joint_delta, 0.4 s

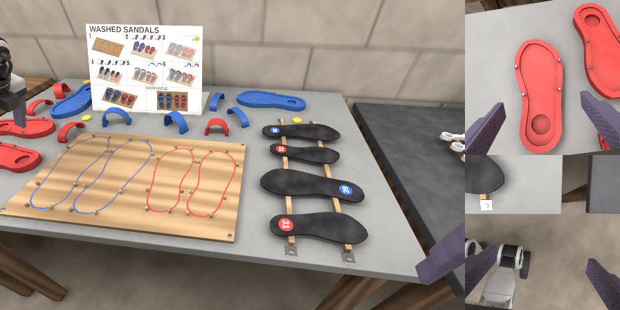R joints 114 67 -98 128 -74 96 -120, 339 -270 119, 0 0 -100, 0 -100 0, 128. L joints 96 69 -94 56 -119 90 84, 450 738 90, -7 50 -87, 99 14 0, 108. Torso joints 284. Base. Camera 151 22 441, 72 20 -66, 26 -96 0

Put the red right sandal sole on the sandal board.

L458486499415515434462500
